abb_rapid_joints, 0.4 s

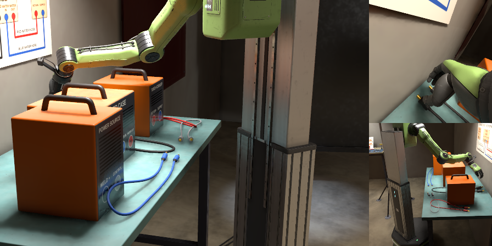R joints 8 44 75 -82 114, 433 -613 140, 28 -18 -94, -40 -91 6, 37, tips 15 21 124, 24 73 125, 6 73 126, -10 40 66. Torso joints 903. Base. Camera 927 1276 588, -47 -84 -27, -87 48 1
MoveAbsJ [7.6,44.4,75.3,-81.6,114.2], vmax, fine, tool0;
g_MoveTo 37.1;
Set_thumb [14.9,20.7,124.4];
Set_index [23.7,72.8,125.4];
Set_middle [6.2,72.8,125.5];
Set_ring [-10.1,40.1,66.1];
Set_torso [902.7];
Set_base [0.0,0.0,0.0];

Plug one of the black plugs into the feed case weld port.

MoveAbsJ [7.6,44.3,75.4,-81.7,114.2], vmax, fine, tool0;
g_MoveTo 36.9;
Set_thumb [15.0,20.6,124.4];
Set_index [23.7,72.3,125.3];
Set_ring [-10.1,40.0,66.3];
Set_base [0.0,0.0,-7.9];
